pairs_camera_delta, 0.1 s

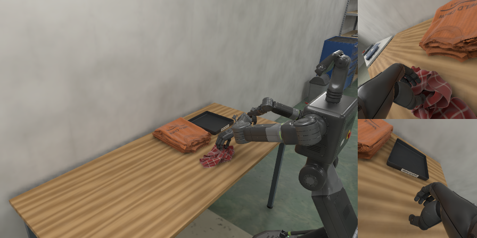R 499 44 1950, -2 90 43, -47 -39 79, 36, tips 15 21 124, 21 72 125, 4 72 125, -13 73 122, -27 75 109. L 277 177 1778, -10 91 41, 97 0 25, 30, tips 15 -24 125, 21 -69 125, 4 -70 126, -13 -70 121, -28 -72 109. Base. Camera 992, 2 -90 -43

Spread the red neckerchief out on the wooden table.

R: position x=+0 y=+0 z=+0 grip=+1 thumb thumb_x=+0 thumb_y=+0 thumb_z=+0 index index_x=+0 index_y=+0 index_z=+0 middle middle_x=+0 middle_y=-1 middle_z=+0 ring ring_x=+0 ring_y=+0 ring_z=+0 little little_x=+0 little_y=+0 little_z=+0 | L: position x=+0 y=+12 z=+6 rotation rx=+0.1 ry=+0.1 rz=+0.0 grip=+1 thumb thumb_x=+0 thumb_y=+0 thumb_z=+0 index index_x=+0 index_y=+0 index_z=+0 middle middle_x=+0 middle_y=+0 middle_z=+0 ring ring_x=+0 ring_y=+0 ring_z=+0 little little_x=+0 little_y=+0 little_z=+0
